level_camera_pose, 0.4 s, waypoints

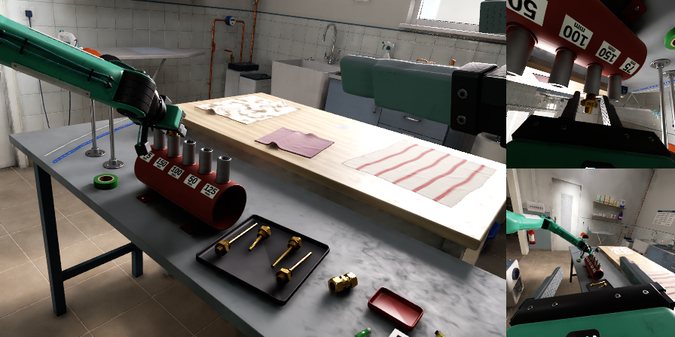R 113 9 237, -47 7 88, 82 -33 47, 110. L -166 304 886, 22 58 78, -96 1 26, 40. Camera 1291, 4 40 92, 99 -11 0
R528502309453507588582467547110 L458576472522558578404501526040

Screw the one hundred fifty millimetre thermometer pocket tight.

L459575472487576564402500480040
